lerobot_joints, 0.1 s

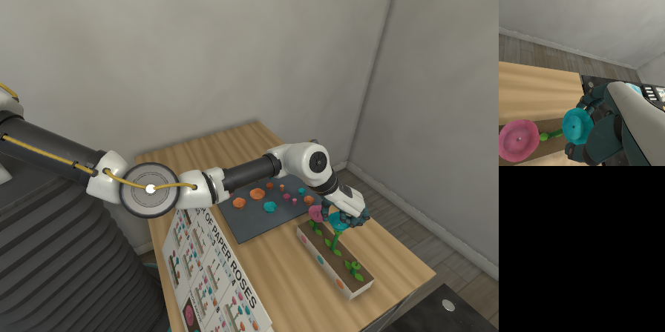R joints 24 50 51 17 -60 48, 403 -746 190, -1 0 -100, 36 -93 0, 51, tips 15 13 125, 24 80 125, 6 80 125, -10 41 65, -21 39 59. Torso joints 449. Base. Camera -38 -761 697, 65 42 -63, 51 -86 -5
{"j1.pos": 24.1, "j2.pos": 50.0, "j3.pos": 50.7, "j4.pos": 17.4, "j5.pos": -59.8, "j6.pos": 48.2, "grip.pos": 53, "thumb_x.pos": 15.3, "thumb_y.pos": 13.5, "thumb_z.pos": 124.5, "index_x.pos": 24.0, "index_y.pos": 79.7, "index_z.pos": 125.5, "middle_x.pos": 6.2, "middle_y.pos": 79.7, "middle_z.pos": 125.1, "ring_x.pos": -9.7, "ring_y.pos": 40.8, "ring_z.pos": 64.9, "little_x.pos": -20.9, "little_y.pos": 39.0, "little_z.pos": 58.7, "t1.pos": 449.1, "forward.pos": 0.0, "left.pos": 0.0, "turn_left.pos": 0.0}

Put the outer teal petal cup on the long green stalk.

{"j1.pos": 24.8, "j2.pos": 49.6, "j3.pos": 49.2, "j4.pos": 17.0, "j5.pos": -58.8, "j6.pos": 47.7, "grip.pos": 52, "thumb_x.pos": 15.3, "thumb_y.pos": 14.7, "thumb_z.pos": 124.5, "index_x.pos": 23.9, "index_y.pos": 79.3, "index_z.pos": 125.4, "middle_x.pos": 6.3, "middle_y.pos": 79.1, "middle_z.pos": 124.9, "ring_x.pos": -9.7, "ring_y.pos": 40.9, "ring_z.pos": 64.1, "little_x.pos": -20.7, "little_y.pos": 39.1, "little_z.pos": 58.7, "t1.pos": 449.1, "forward.pos": 0.1, "left.pos": 0.1, "turn_left.pos": 0.0}
